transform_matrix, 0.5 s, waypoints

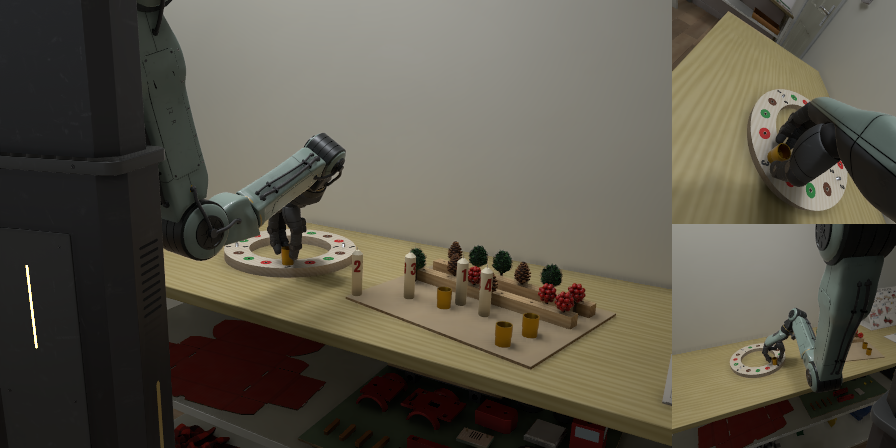R 531 -77 58, 1 0 -100, 67 74 1, 31, tips 20 31 149, 31 81 150, 8 82 150, -13 49 80. Base. Camera -813 -559 506, 93 26 -26, 27 -96 1
matrix: -0.743 0.669 0.010 0.531 0.669 0.743 -0.002 -0.077 -0.009 0.006 -1.000 0.058; gripper: 0.031; thumb: 0.020 0.031 0.149; index: 0.031 0.081 0.150; middle: 0.008 0.082 0.150; ring: -0.013 0.049 0.080
base: 0.000 0.000 0.000

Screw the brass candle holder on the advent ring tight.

matrix: -0.983 0.185 0.000 0.531 0.185 0.983 0.000 -0.078 0.000 0.000 -1.000 0.058; gripper: 0.021; thumb: 0.019 0.036 0.148; index: 0.031 0.075 0.150; middle: 0.008 0.076 0.150; ring: -0.013 0.048 0.080
